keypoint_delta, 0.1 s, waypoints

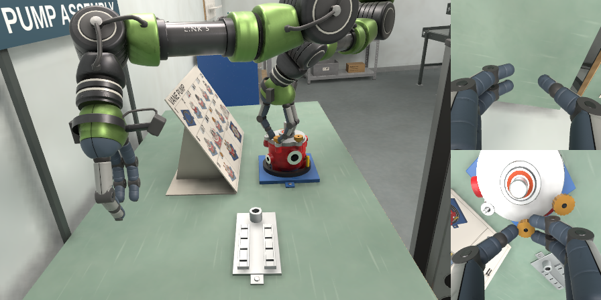R 109 341 818, -1 100 -1, 81 0 -59, 14, tips 0 -18 144, 12 13 146, -12 13 146. L -180 266 430, 0 100 0, 2 0 -100, 30, tips 0 24 145, 12 -23 147, -12 -23 146. Base. Camera 1319, -4 41 91, 100 9 0

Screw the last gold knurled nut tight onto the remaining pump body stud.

R501501500511499495488499509t500510496i500494498m500493497 L500500501501499500500499499t500500500i500500500m500500500 B500500500
